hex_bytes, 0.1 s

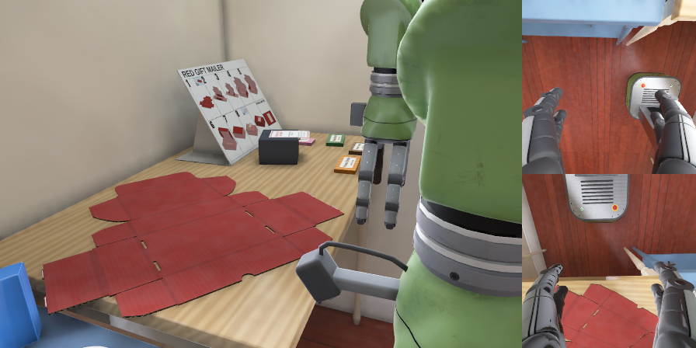R 173 233 519, 0 100 0, -40 0 -92, 126, tips 18 -74 147, 18 74 147, -18 74 147, -18 -74 147. L 102 257 161, 0 100 0, 40 0 92, 126, tips 18 74 147, 18 -74 147, -18 -74 147, -18 74 147. Base. Camera 357, -1 35 94, 100 3 0

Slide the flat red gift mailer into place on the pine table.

7EA7FF80A800800800000800800800800800800800800800800800800816801807800800800000800800800800800800800800800800800800913800805
